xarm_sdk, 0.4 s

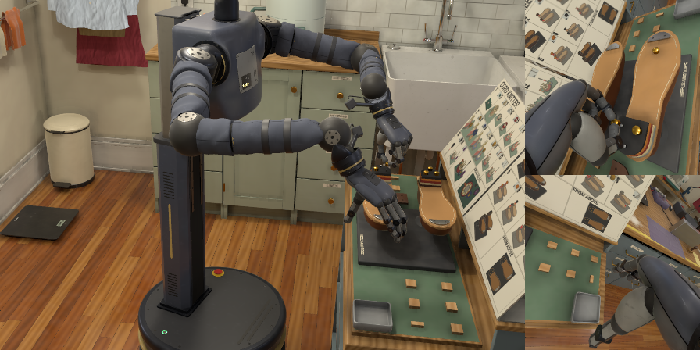R 633 -438 229, 0 0 -100, 100 -5 0, 96, tips 15 -12 123, 21 106 124, 4 106 125, -13 107 122, -28 104 102. L 570 -29 185, 0 0 -100, -86 51 0, 2, tips 18 -33 108, 18 -55 110, 7 -45 63, -10 -42 56, -22 -42 51. Base. Camera 877 -1618 923, -36 82 -44, 91 41 3
right.set_servo_cartesian([633.0, -437.9, 228.9, 180.0, 0.0, 87.3])
right.set_gripper_position(850)
right.move_thumb(15.0, -12.0, 123.1)
right.move_index(21.1, 105.7, 124.2)
right.move_middle(4.0, 106.2, 125.3)
right.move_ring(-12.5, 106.7, 121.6)
right.move_little(-28.1, 104.4, 102.2)
left.set_servo_cartesian([569.6, -29.4, 185.4, -180.0, 0.2, -120.4])
left.set_gripper_position(14)
left.move_thumb(17.5, -33.3, 107.8)
left.move_index(18.4, -54.9, 109.8)
left.move_middle(6.7, -44.9, 62.6)
left.move_ring(-10.3, -42.0, 55.9)
left.move_little(-22.0, -41.9, 50.8)
base.move(0.0, 0.0, 0.0)

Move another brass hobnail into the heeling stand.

right.set_servo_cartesian([633.0, -438.2, 228.9, 180.0, -0.1, 87.3])
left.set_servo_cartesian([579.4, -81.0, 184.0, -180.0, 0.1, -117.5])
left.set_gripper_position(0)
left.move_thumb(18.1, -42.3, 101.7)
left.move_index(21.0, -42.9, 100.9)
left.move_middle(6.7, -45.0, 62.6)
left.move_ring(-10.7, -43.2, 55.4)
left.move_little(-21.6, -41.9, 50.6)
base.move(0.1, 0.0, 0.0)
